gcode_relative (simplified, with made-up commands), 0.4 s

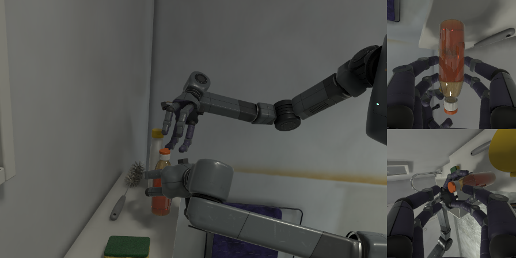R 691 -65 1146, 20 81 -55, -13 -53 -84, 47, tips 22 -33 176, 22 33 176, -22 33 176, -22 -33 176. L 710 -24 1031, 46 -79 -41, 87 50 1, 50, tips 22 34 175, 22 -35 175, -22 -34 175, -22 34 175. Camera 636 735 1375, 0 -97 -23, -100 -2 9

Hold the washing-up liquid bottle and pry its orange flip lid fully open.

T1 G91 G1 X0.0 Y0.0 Z0.0 A0.0 B0.0 C0.0 S47.2
T2 G91 G1 X0.4 Y-0.5 Z-1.4 A0.0 B0.0 C0.0 S35.4
